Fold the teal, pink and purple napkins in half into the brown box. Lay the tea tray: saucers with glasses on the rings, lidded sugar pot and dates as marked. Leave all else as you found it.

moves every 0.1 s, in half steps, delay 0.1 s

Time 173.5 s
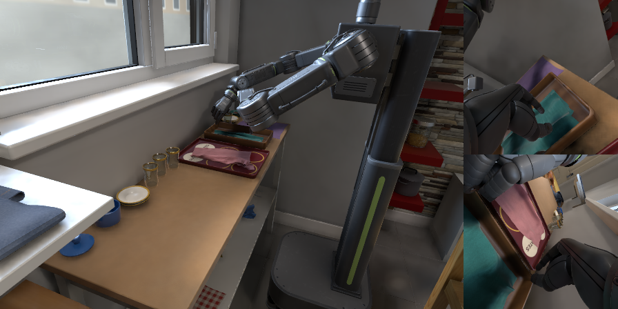C526 R486609558462591514466500406001t513529604i513550605m505537562r492534556l482533550e572546606 L527615546499600506466506406012t513478604i513443605m505464562r492466556l483467550e521563449

L519530508508500493500t500505500i500495500
L519530508508500493500t500503500i500497500
L515530507506500495500t500504500i500496500
L512530504504500495500
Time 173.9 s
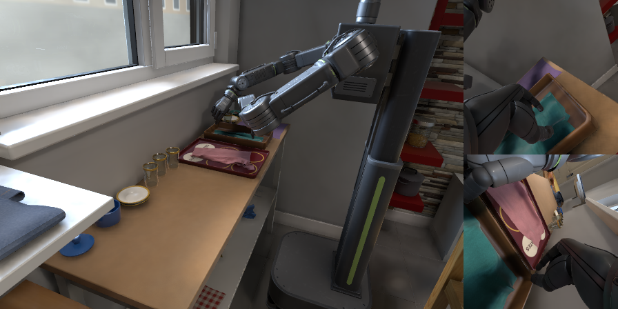C526 R486609558462591514466500406001t513529604i513550605m505537562r492534556l482533550e572546606 L530620548503599511466511407020t512483604i512438605m505464562r492466556l483467550e524567449

L509528502502500497500
L506526499
L504524501
L503524500
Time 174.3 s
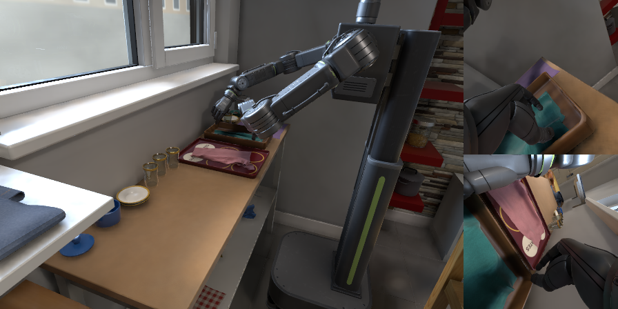C526 R486609558462591514466500406001t513529604i513550605m505537562r492534556l482533550e572546606 L530625548504599511466512407022t512484604i512437605m505464562r492466556l483467550e525569450

L503520500
L501516498
L501510498
hold
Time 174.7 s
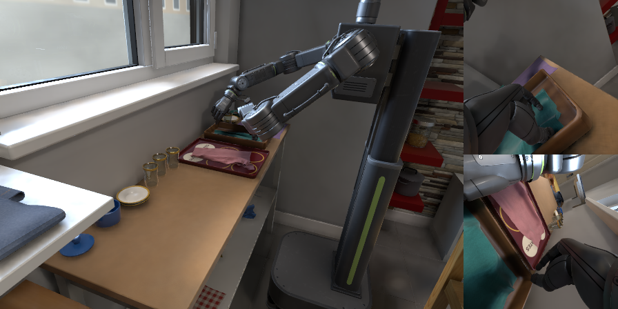C526 R486609558462591514466500406001t513529604i513550605m505537562r492534556l482533550e572546606 L530627548504599511466512407022t512484604i512437605m505464562r492466556l483467550e526570451

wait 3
R501498498
hold
L503500500
L505500504
L507500508t501501501
L508500509
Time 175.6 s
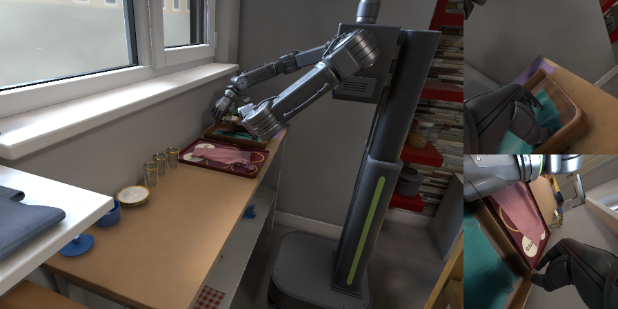C526 R486609558462591514466500406001t513529604i513550605m505537562r492534556l482533550e572546606 L531627549504599511466512407022t512485604i512437605m505464562r492466556l483467550e526570451

L509500512
L509500512
L510500513t501499500
L509498512
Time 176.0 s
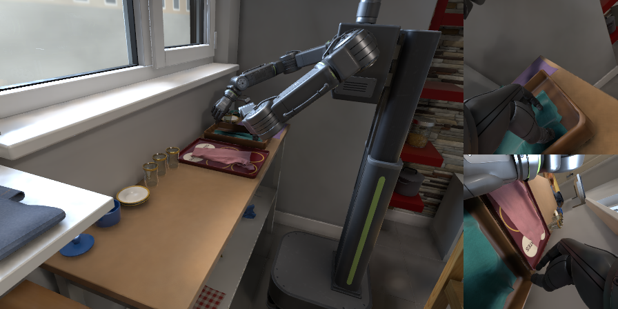C526 R486609558462591514466500406001t513529604i513550605m505537562r492534556l482533550e572546606 L532627550504599511466512407024t513486605i512437605m505464562r492466556l483467550e526570453

L510498510t501498499
hold
L505498504
Lt499500500
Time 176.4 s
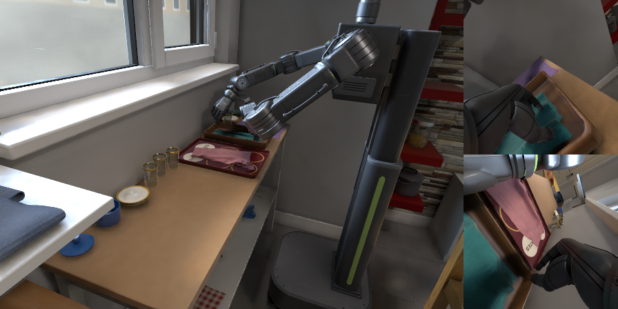C526 R486609558462591514466500406001t513529604i513550605m505537562r492534556l482533550e572546606 L532627552504599511466512407022t513484604i512437605m505464562r492466556l483467550e527571454

hold
hold
L501490498499500502500
L503480500498500503500
L503464500494500508500
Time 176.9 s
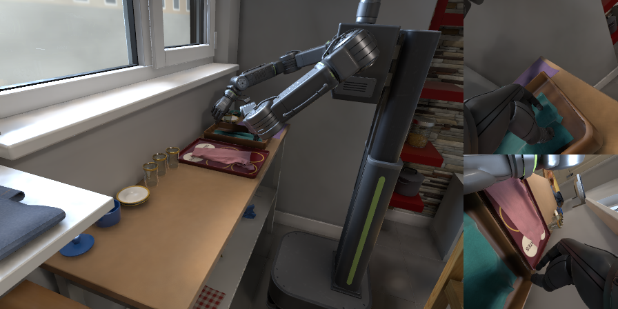C526 R486609558462591514466500406001t513529604i513550605m505537562r492534556l482533550e572546606 L532626552504599511466511407022t512484604i512437605m505464562r492466556l483467550e526570454

L503454500491500508500
L503444500490500510500
L503442500489500511500
L503448500490500510500
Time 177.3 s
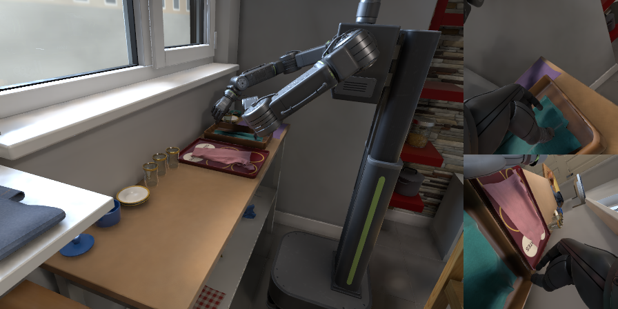C526 R486609558462591514466500406001t513529604i513550605m505537562r492534556l482533550e572546606 L533618552499600506465505406022t512484604i512437605m505464562r492466556l483467550e524567455

L503458500493500509500
L503472500
L503484500498500503500
hold
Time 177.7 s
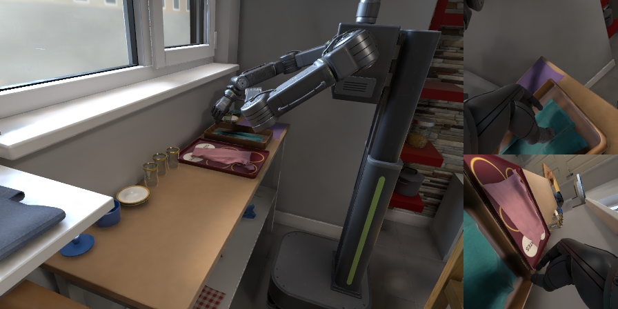C526 R486609558462591514466500406001t513529604i513550605m505537562r492534556l482533550e572546606 L533614552495600503465501406022t512484604i512437605m505464562r492466556l483467550e522565456

hold
hold
L506506502501500498500
L512512507504500495500
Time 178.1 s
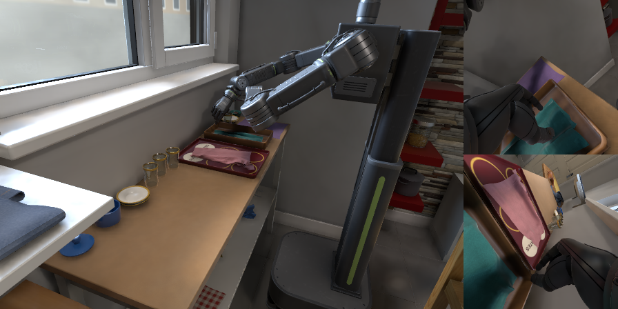C526 R486609558462591514466500406001t513529604i513550605m505537562r492534556l482533550e572546606 L533613552495600502465501406022t512484604i512437605m505464562r492466556l483467550e522565456

L521524512505500494500
L529532518507500491500
L534538521510500490500
L536540523510500490500e521524516
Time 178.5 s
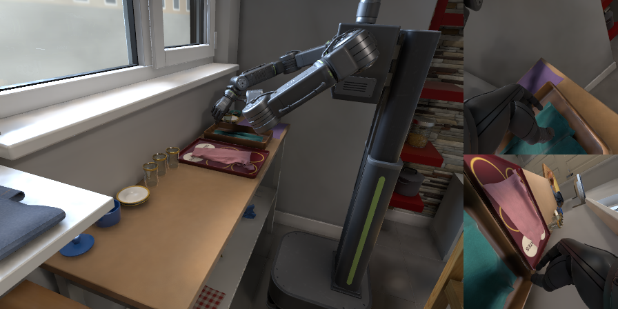C526 R486609558462591514466500406001t513529604i513550605m505537562r492534556l482533550e572546606 L537618555500600506466506406022t512484604i512437605m505464562r492466556l483467550e525568457

L531536519509500492500
L523534513506500492500
L515528507
L508524503
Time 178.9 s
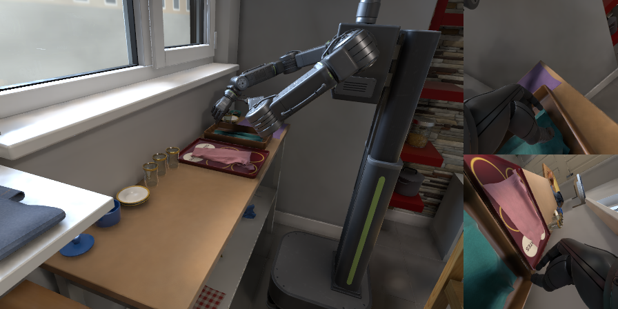C526 R486609558462591514466500406001t513529604i513550605m505537562r492534556l482533550e572546606 L540624558504599509466510407022t512484604i512437605m505464562r492466556l483467550e527571459

L504522501
L503520500
L501516498
L501512498
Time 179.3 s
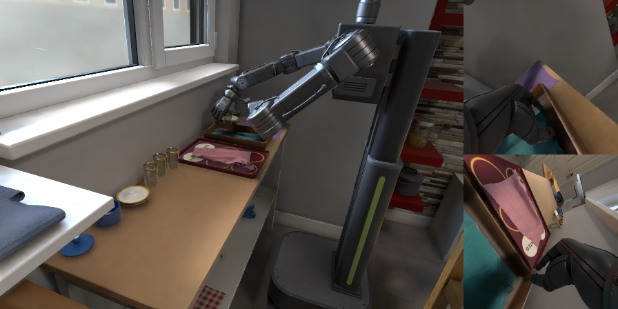C526 R486609558462591514466500406001t513529604i513550605m505537562r492534556l482533550e572546606 L541627558504599510466511407022t512484604i512437605m505464562r492466556l483467550e529572460

L499508494
L500504490
L498502486
L498502480
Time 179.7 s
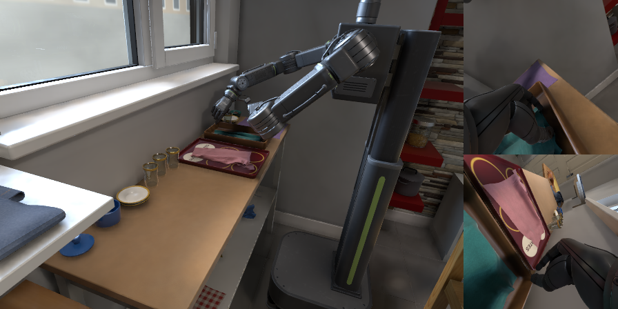C526 R486609558462591514466500406001t513529604i513550605m505537562r492534556l482533550e572546606 L540627557504599510466510407020t512483604i512437605m505464562r492466556l483467550e529573459

R501498498 L494502478t500503500
L496500476
L496500476t500504501
L496500476
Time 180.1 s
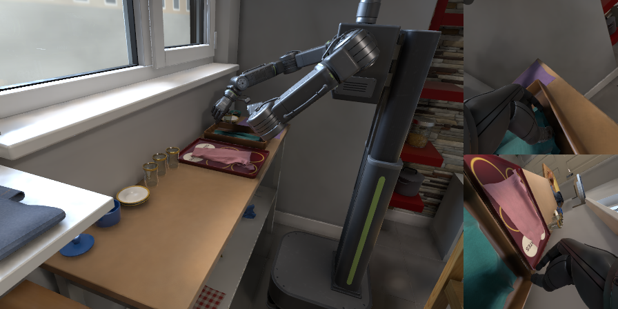C526 R486609558462591514466500406001t513529604i513550605m505537562r492534556l482533550e572546606 L540627554504599510466510407021t512483604i512437605m505464562r492466556l483467550e528572456

L496502479t501504501
L498502483
L499502489
hold
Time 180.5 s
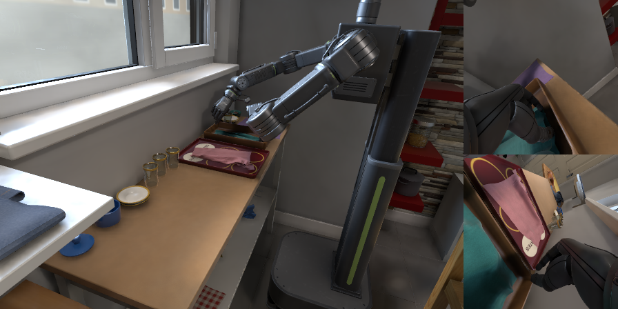C526 R486609558462591514466500406001t513529604i513550605m505537562r492534556l482533550e572546606 L539627552504599510466510407021t513484604i512437605m505464562r492466556l483467550e528572454

Lt501504500
hold
Lt500505500
Lt500504501
hold
L502496497
L501490496
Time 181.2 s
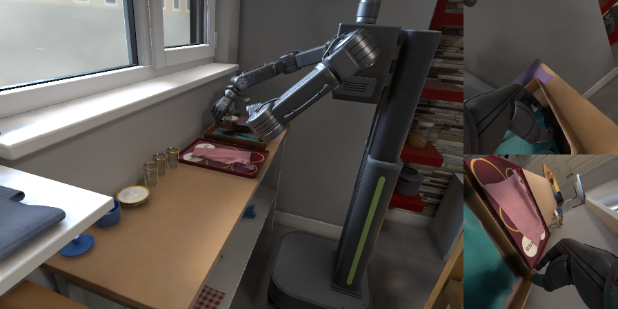C526 R486609558462591514466500406001t513529604i513550605m505537562r492534556l482533550e572546606 L539627551504599509466510407023t513486605i512437605m505464562r492466556l483467550e528572454

L500478497
L498468496499500502500t500501500
L491456493496500505500t500498499e481476495
L480450487494500508500t500497499e475470493
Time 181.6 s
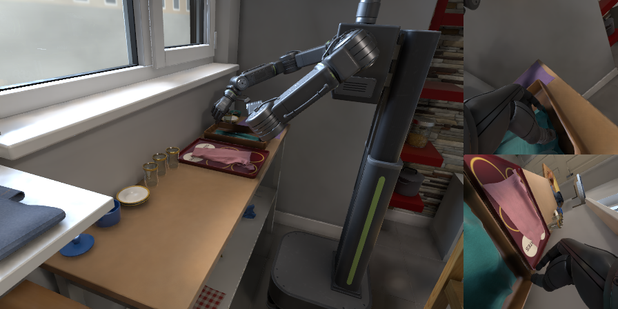C526 R486609558462591514466500406001t513529604i513550605m505537562r492534556l482533550e572546606 L538623551503600509466510407025t513487605i512437605m505464562r492466556l483467550e527571453

L471444482491500511500e471464492
L466444479490500513500e471464492
L468450480490500513500
L474458482493500509500
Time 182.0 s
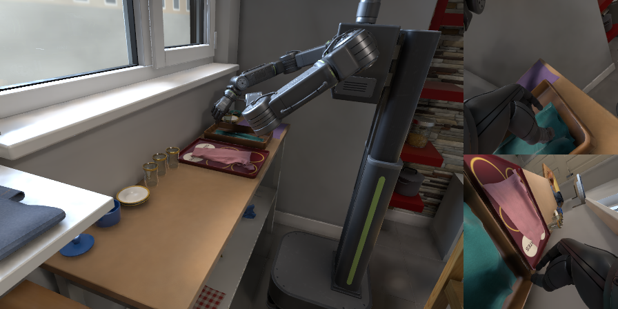C526 R486609558462591514466500406001t513529604i513550605m505537562r492534556l482533550e572546606 L533614548497600504465502406022t513485604i512437605m505464562r492466556l483467550e523566451

L484474488495500506500
L492484494
hold
hold
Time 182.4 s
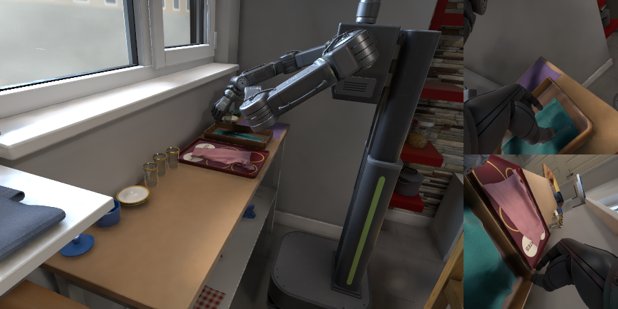C526 R486609558462591514466500406001t513529604i513550605m505537562r492534556l482533550e572546606 L531612547495600502465500406022t513485604i512437605m505464562r492466556l483467550e521563451

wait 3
L507498498501504498500
L515494497504510495500e494492501
L525490497506516492500e491488498
L536484495510524487500e488482496
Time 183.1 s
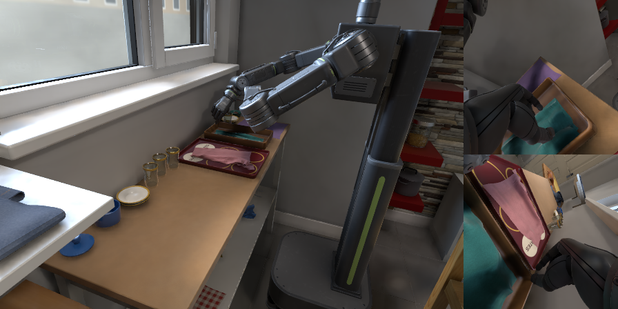C526 R486609558462591514466500406001t513529604i513550605m505537562r492534556l482533550e572546606 L532611547496600503463502407022t513485604i512437605m505464562r492466556l483467550e521563451

L548478494515530484500e486478495
L555468495520534480500e483472492
L559460493526536477500e481468488
L560452491530534475500e480464487
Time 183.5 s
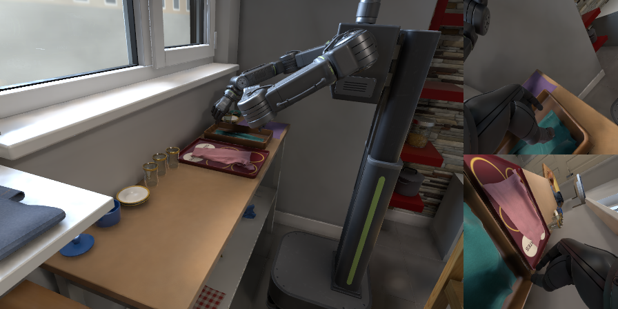C526 R486609558462591514466500406001t513529604i513550605m505537562r492534556l482533550e572545606 L539608546505599511449512415022t513485604i512437605m505464562r492466556l483467550e518559449

L556444493535532471500e478460486
L549438495539524472500e478454483
L538432497542516472500e479452481
L518432499542502475500e480448477
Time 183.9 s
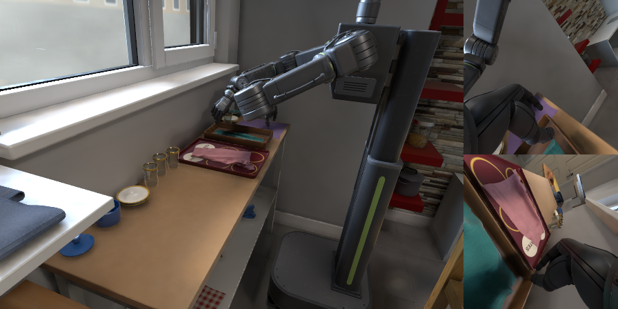C526 R486609558462591514466500406001t513529604i513550605m505537562r492534556l482533550e572545606 L548600546522594527440534428022t513485604i512437605m505464562r492466556l483467550e515552447

L502436501540490478500e481448475
L478444503534478483500e482446474
L458458502526468490500e485446473
L438474498515458497500e488446470
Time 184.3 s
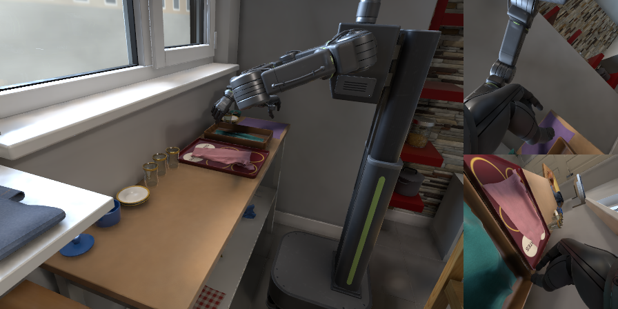C526 R486609558462591514466500406001t513529604i513550605m505537562r492534556l482533550e572546606 L547589547529582548450556435022t513485604i512437605m505464562r492466556l483467550e512543443

L426494488505452504500e489442469
L416512475491450508500e492444468
L411530458479450514500e493442469
L416544442468454515500
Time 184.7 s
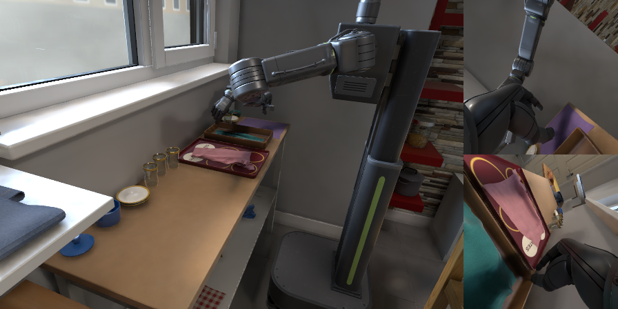C526 R486609558462591514466500406001t513529604i513550605m505537562r492534556l482533550e572546606 L536588546517582555464557426022t513485604i512437605m505464562r492466556l483467550e510535438

L424554425458460515500
L438558414452468513500e501450470
L451556406449476511500e501452476
L468552404449484506500e503458477
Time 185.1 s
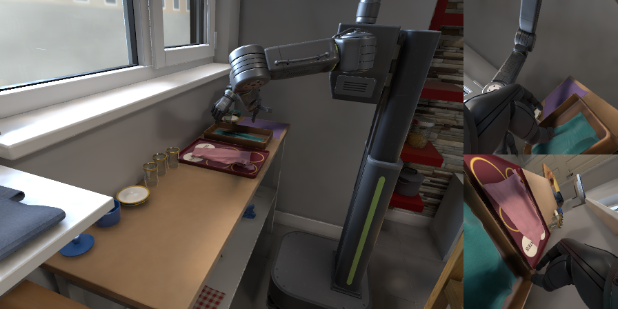C526 R486609558462591514466500406001t513529604i513550605m505537562r492534556l482533550e572545606 L524597534500592538478537410022t513485604i512437605m505464562r492466556l483467550e510527432

L482544405450490502500e503462480
L493536411456496498500e502462484
L501528420462498496500e503468487
L508520435469502494500e502474491
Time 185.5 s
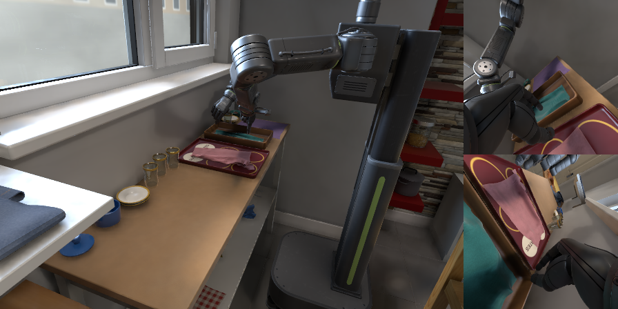C526 R486609558462591514466500406001t513529604i513550605m505537562r492534556l482533550e572546606 L520604519497599514483513402022t513485604i512437605m505464562r492466556l483467550e511522429

L509514449476502494500
L510508465482502496500
hold
L506502489494500498500
